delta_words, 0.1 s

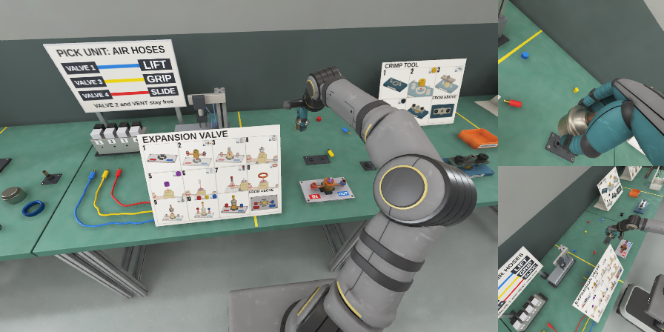R 170 419 590, 1 100 0, 8 0 100, 30, tips 13 17 104, 18 60 105, 3 60 105. Base. Camera 655, 0 72 69, 100 0 0

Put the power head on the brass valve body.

R right 44 down 22 near 35 ccw 12 close 15t500515497i500490497m501495499 B500500500
